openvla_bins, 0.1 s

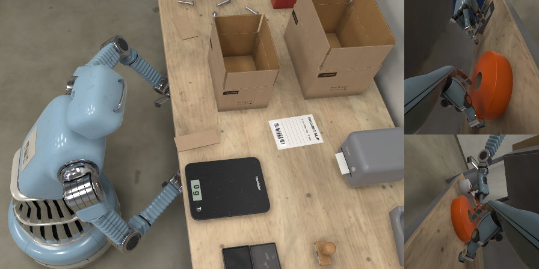R -17 117 1783, 45 38 81, 6 -92 40, 66, tips 16 27 127, 16 150 127, 7 69 82, -9 63 72, -20 61 62. L -7 -90 1921, 39 17 90, -71 -57 41, 66, tips 16 -27 127, 16 -150 127, 7 -69 82, -9 -63 72, -21 -61 63. Camera 1693, 7 -50 -86

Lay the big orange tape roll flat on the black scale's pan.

130 123 131 126 129 128 155 128 128 128 128 128 128 128 128 128 128 128 128 128 128 128 131 128 129 128 129 131 156 128 128 128 128 128 128 128 128 128 128 128 128 128 128 128
